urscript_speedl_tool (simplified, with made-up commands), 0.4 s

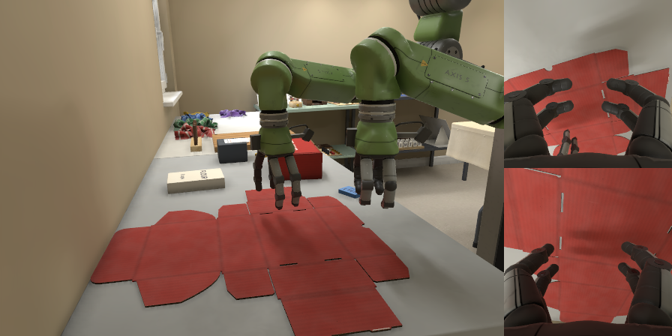R 41 267 721, 0 100 0, 34 0 -94, 100, tips 18 -58 146, 18 58 146, -18 58 146, -18 -58 147. L 211 244 597, 0 100 0, -17 0 -98, 45, tips 18 33 134, 18 -29 131, -18 -29 131, -18 29 131. Base. Camera 346, -1 28 96, 100 4 0

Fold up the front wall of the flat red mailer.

right: speedl(in_tool([-0.026, 0.007, 0.086, 0.00, 0.00, 0.00]), a=5)
right: rq_move(52)
right: set_thumb([0.000, 0.000, 0.000])
right: set_index([0.000, 0.000, 0.000])
right: set_middle([0.000, 0.000, 0.000])
right: set_ring([0.000, 0.000, 0.000])
left: speedl(in_tool([-0.022, -0.144, 0.047, -0.01, 0.01, 1.97]), a=5)
left: rq_move(167)
left: set_thumb([0.000, 0.001, 0.002])
left: set_index([0.000, -0.002, 0.000])
left: set_middle([0.000, -0.002, 0.000])
left: set_ring([0.000, 0.002, 0.000])
set_base([0.000, 0.000, 0.000])
